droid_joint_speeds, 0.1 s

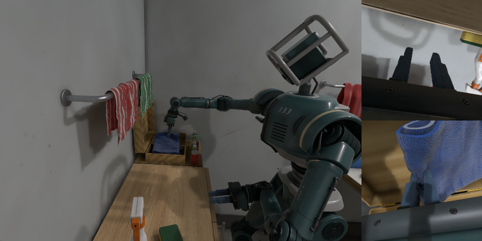R joints 69 58 -66 69 76 -82 11, 555 -460 104, 17 0 -99, 5 100 0, 8. L joints 38 31 -108 122 -52 -101 99, 357 80 48, 99 -2 -16, 2 100 0, 30. Torso joints 391. Base. Camera 513 781 585, -2 -95 -30, -100 1 3

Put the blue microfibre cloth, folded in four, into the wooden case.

[-0.02, 0.02, 0.03, -0.18, 0.02, 0.04, -0.20, 0.96, 0.00, 0.00, 0.00, 0.00, 0.00, 0.00, 0.00, 0.72, 0.000, 0.000, 0.000, 0.00]
